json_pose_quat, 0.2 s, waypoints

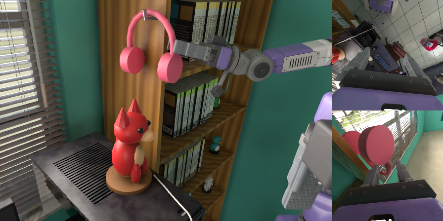R 475 -289 1467, 97 14 20, -17 98 13, 47. L 378 174 1412, 0 0 -100, 0 100 0, 94. Camera 537 298 1600, -8 -88 -46, -100 5 7
{"right": {"position": [0.475, -0.289, 1.467], "rotation": [0.768, -0.002, 0.631, 0.109], "gripper": 0.047}, "left": {"position": [0.378, 0.174, 1.412], "rotation": [0.000, 0.000, -1.000, 0.000], "gripper": 0.094}}

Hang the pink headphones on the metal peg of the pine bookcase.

{"right": {"position": [0.408, -0.298, 1.454], "rotation": [0.769, -0.002, 0.630, 0.107]}, "left": {"position": [0.377, 0.174, 1.412]}}
